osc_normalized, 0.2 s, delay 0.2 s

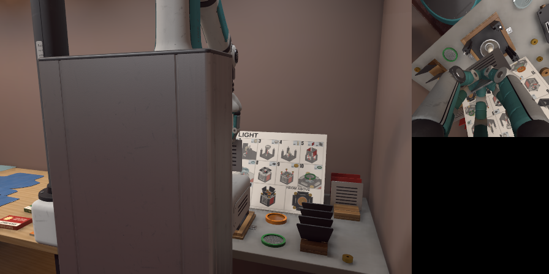R 416 31 1083, 1 -1 -100, 100 0 1, 9, tips 0 -9 145, 11 -3 147, 7 12 147, -7 12 147, -10 -3 148. Base. Camera -491 -257 1262, 92 35 -17, 36 -93 -1

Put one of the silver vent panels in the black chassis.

[-0.024, 0.022, -0.136, 0.000, 0.000, 0.000, 1.00, 0.000, 0.000, 0.000, 0.000, 0.000, 0.000, 0.000, 0.000, 0.000, 0.000, 0.000, 0.000, 0.000, 0.000, 0.000, 0.000, 0.000, 0.000]
